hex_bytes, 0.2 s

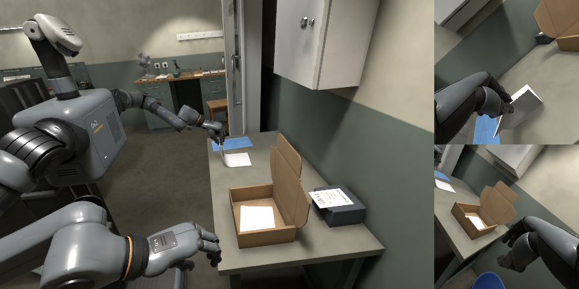R -73 399 256, 30 94 16, 83 -34 43, 28, tips 16 25 124, 26 69 125, 6 69 124, -15 70 121. L -23 474 908, 25 97 0, -97 25 1, 0, tips 16 -38 125, 24 -52 125, 6 -49 126, -13 -42 57. Base. Camera 589, -4 47 88, 100 8 0

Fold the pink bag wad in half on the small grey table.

800800800800800800B458008008008008008008008008008008008008016FE80466D800800FF08008008008008008008008008007FE7F27EA800800800
